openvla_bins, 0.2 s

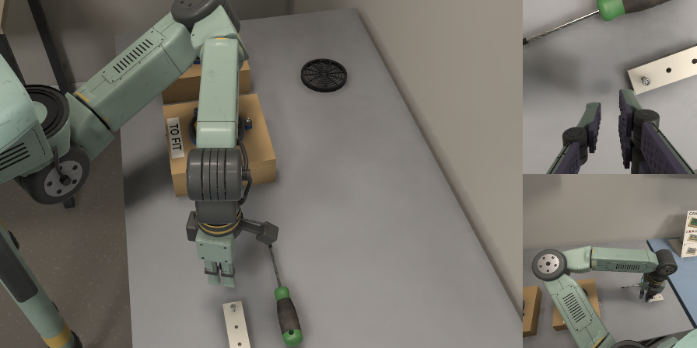R -62 157 914, -1 64 77, -16 76 -63, 17. Base. Camera 873, 0 -64 -77

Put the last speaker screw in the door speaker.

133 151 120 128 141 142 37 128 128 128
